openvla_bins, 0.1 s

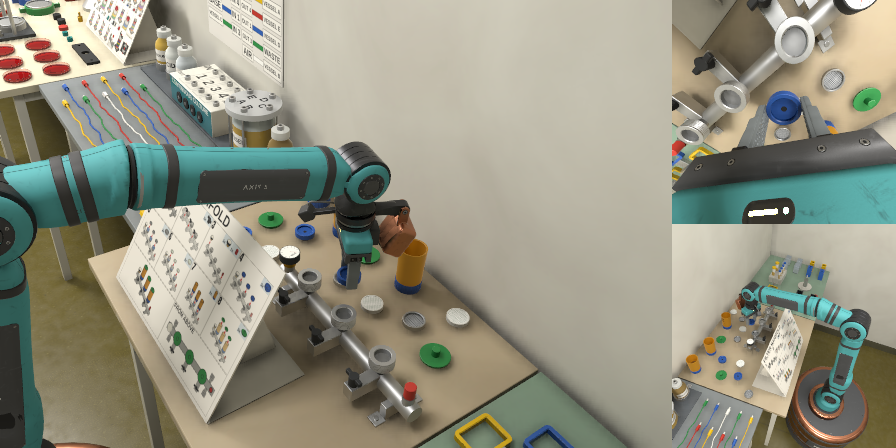R 25 92 1175, -6 79 61, -16 -61 78, 45. Base. Camera 901, 5 -79 -61

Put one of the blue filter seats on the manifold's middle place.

126 133 116 128 128 128 97 128 128 128
